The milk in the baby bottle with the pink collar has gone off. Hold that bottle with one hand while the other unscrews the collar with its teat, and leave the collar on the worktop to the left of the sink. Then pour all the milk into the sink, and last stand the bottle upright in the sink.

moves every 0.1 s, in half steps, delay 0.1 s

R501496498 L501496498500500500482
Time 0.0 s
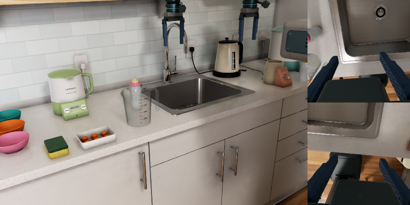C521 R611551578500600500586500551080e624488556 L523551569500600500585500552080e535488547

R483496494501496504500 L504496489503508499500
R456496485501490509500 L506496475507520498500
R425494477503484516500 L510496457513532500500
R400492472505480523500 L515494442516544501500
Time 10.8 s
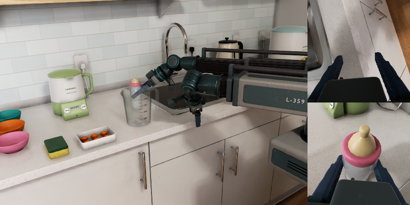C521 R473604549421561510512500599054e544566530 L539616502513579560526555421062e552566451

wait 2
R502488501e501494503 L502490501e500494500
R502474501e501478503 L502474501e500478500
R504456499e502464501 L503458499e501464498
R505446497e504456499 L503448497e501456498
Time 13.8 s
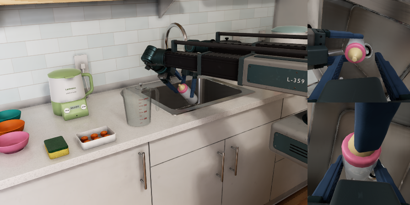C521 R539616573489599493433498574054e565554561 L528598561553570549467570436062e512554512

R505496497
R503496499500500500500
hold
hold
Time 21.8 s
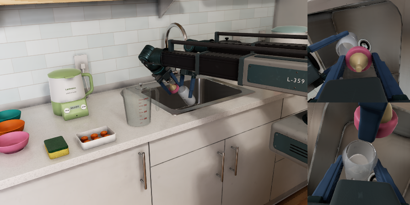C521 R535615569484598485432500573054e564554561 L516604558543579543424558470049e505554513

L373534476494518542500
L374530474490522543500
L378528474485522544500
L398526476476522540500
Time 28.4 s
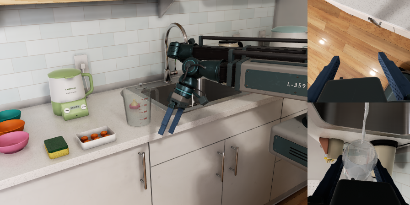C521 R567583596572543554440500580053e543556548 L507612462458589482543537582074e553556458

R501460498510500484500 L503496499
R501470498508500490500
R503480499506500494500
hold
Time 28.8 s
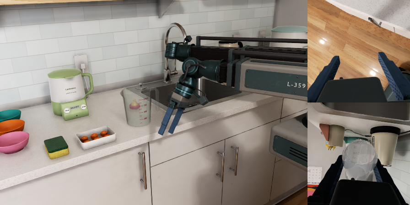C521 R567578596576534556440500580053e541556547 L507612462458589482543537582074e553556458

R503496499
hold
hold
hold
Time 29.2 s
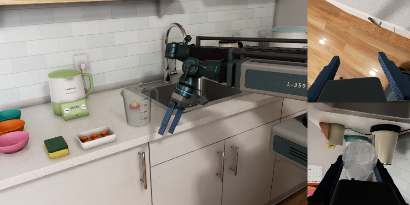C521 R567577596576533556440500580053e541556547 L507612462458589482543537582074e553556458

R505514510507500517500
R507532523518500535500
R507550534524500554500
R503558541528502568500
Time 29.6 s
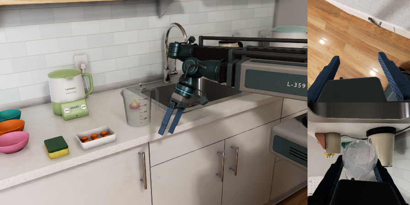C521 R567584601567544560443477579053e547556548 L507612462458589482543537582074e553556458

R502558545525506576500
R498554544522506577500
R493546544520508579500
R490536543516510577500
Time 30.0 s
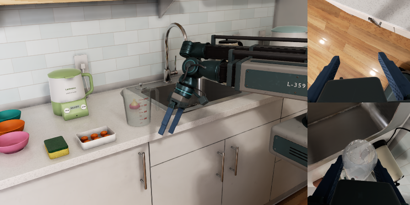C521 R567595609543561567467442574053e558556551 L507612462458589482543537582074e553556458

R486530542512512578500
R485522539507512578500
R483514539503512577500
R483506539497514577500
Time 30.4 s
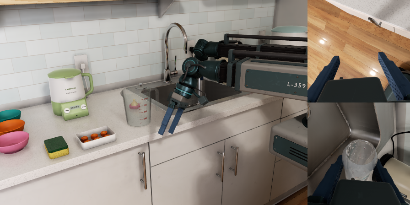C521 R563601619509572569513430571053e574556557 L507612462458589482543537582074e553556458

R481498536493514578500
R482488534491514577500
R485480533485514575500
R485472531482512572500
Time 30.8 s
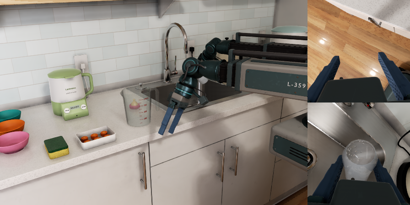C521 R559600628470570565560461570053e593556567 L507612462458589482543537582074e553556458

R487470525483510562500
R492472518483506549500
R494476511488504534500
R498482506492502523500
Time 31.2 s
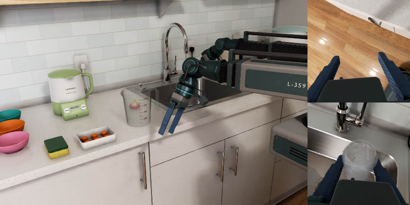C521 R557596632450563559572493569053e601556573 L507612462458589482543537582074e553556458

R499490502
R502494501499500504500
hold
hold
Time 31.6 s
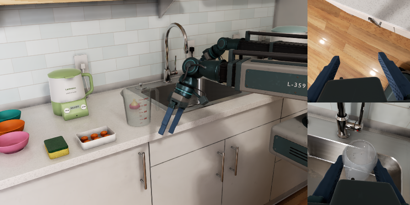C521 R556594633446561558573500568053e604556575 L507612462458589482543537582074e553556458

R501500498 L503500499
R501508498e498510499 L503506499e502510501
R501518498e498520499 L503518499e502520501
R503528499e498532499 L501528498e500532500
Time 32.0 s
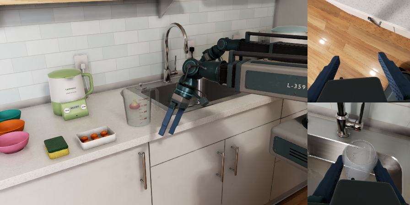C521 R556597633446561558573500568053e604558575 L507614462458589482543537582074e553558458

R503538499e498538499 L501538498e498538499
R503548499e497544503 L501548498e496544499
R501554498e494544504 L503554499e494544498
R501550498e495544503 L502552501e496544499
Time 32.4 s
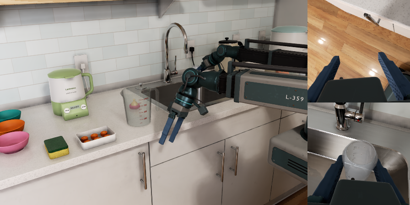C521 R556605633446562557573500568053e604565576 L507623462459589482543536582074e553565458

R503548499e497544501 L500550500e498544499
R503546499e499544502 L501548498e500544500
R503548499e497544501 L503550499e499544497
R503548499e497544501 L503550499e500544500
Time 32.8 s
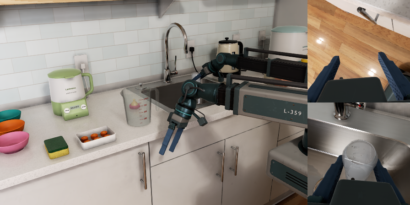C521 R556616633446562557573500568053e604575576 L507633462459590482544536582074e553575458

R501546498e497544501 L501550498e500544500
R501544498e498544499 L501548498e500544500
R501546498e497544501 L503550499e500544500
R503548499e497544501 L502550501e500544500
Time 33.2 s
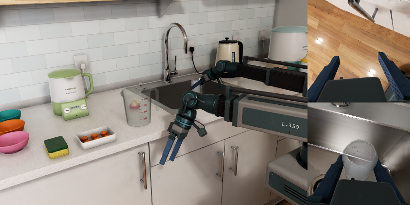C521 R556626633446562557573500568053e604585576 L507643462459590482544536582074e553585458

R502548501e497544501 L500550500e498544499
R502546501e499544502 L501550498e500544500
R503544499e500544500 L503548499e501544498
R503546499e498544499 L503550499e500544500
